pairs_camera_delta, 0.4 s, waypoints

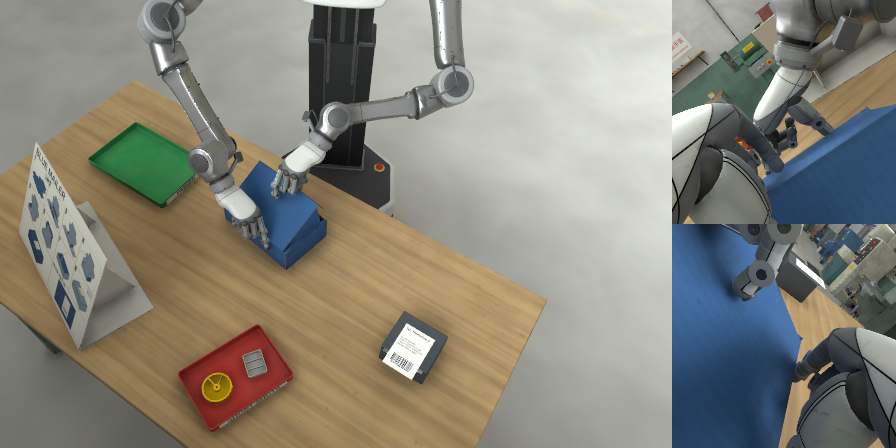R -223 24 1448, 2 69 72, 72 49 -50, 74, tips 9 -10 133, 15 112 134, 7 47 80, -11 44 71. L -128 -87 1450, -23 73 64, 63 -39 67, 43, tips 12 -9 130, 17 -90 131, 7 -47 79, -11 -43 71. Base. Camera 2052, 4 -59 -81

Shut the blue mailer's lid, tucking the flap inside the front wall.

R: position x=+1 y=+0 z=+0 rotation rx=+0.4 ry=+0.0 rz=+0.0 grip=-1 thumb thumb_x=+0 thumb_y=+1 thumb_z=+1 index index_x=+2 index_y=-1 index_z=+0 middle middle_x=+0 middle_y=+0 middle_z=+0 ring ring_x=+0 ring_y=+0 ring_z=+0 | L: position x=-16 y=+18 z=-4 rotation rx=+6.1 ry=+4.8 rz=-3.1 grip=-3 thumb thumb_x=+1 thumb_y=-4 thumb_z=-1 index index_x=+0 index_y=+0 index_z=+0 middle middle_x=+0 middle_y=+0 middle_z=+0 ring ring_x=+0 ring_y=+0 ring_z=-1 | base forward=+0 left=+0 turn_left=+0.0
